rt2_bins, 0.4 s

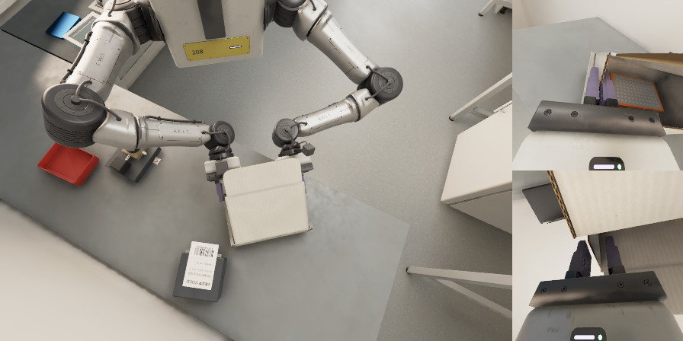R 563 -37 915, 98 1 -22, 0 100 3, 27. L 582 165 909, 98 6 -18, 7 -100 6, 3. Base. Camera 723 7 1570, -32 7 -95, 17 98 1

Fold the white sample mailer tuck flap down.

0 87 150 165 123 182 132 183 128 128 128 128 128 128 243 128 128 128
